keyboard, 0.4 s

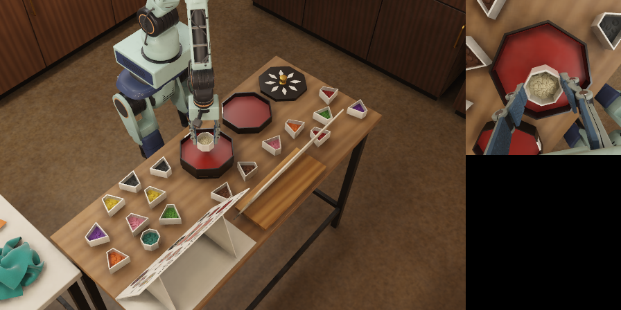R -81 1368 1161, 0 100 1, -100 0 -6, 57. Base. Camera 1479, 1 78 62, 100 -1 0

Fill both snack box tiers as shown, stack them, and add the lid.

> d2 f20 s2 x9
